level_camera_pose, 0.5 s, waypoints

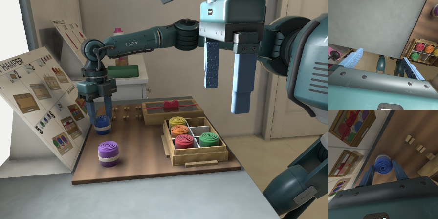R -206 295 745, 0 100 -1, 62 0 78, 51. L 83 103 356, 0 100 0, -13 0 99, 110. Base. Camera 357, -1 34 94, 100 3 0
R449574436500600499562500578051 L521526339500600500487500599110 B500500500

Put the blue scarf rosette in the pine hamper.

R449569436500600499562500579040
